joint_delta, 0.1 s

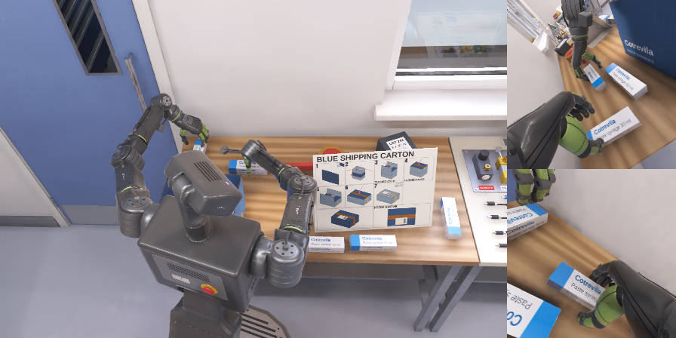R joints 71 -5 -93 53 51 -53 56, 579 119 855, -10 5 -99, 96 28 -8, 64, tips 15 7 125, 21 86 125, 4 86 125, -12 86 122, -28 89 109. L joints 64 42 -52 46 97 -84 -80, 571 352 922, -2 3 -100, -24 97 3, 50, tips 15 -15 124, 21 -79 125, 4 -79 125, -13 -79 122, -27 -81 109. Torso joints 468. Base. Camera -472 -417 2331, 55 28 -79, 36 -93 -7

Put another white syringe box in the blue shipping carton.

R492498499493493507500499i500500500m500500500r500500500l501499500 L501500500501500499501501t500500500i500499500m500499500r500500500l500500500 T499 B500500500
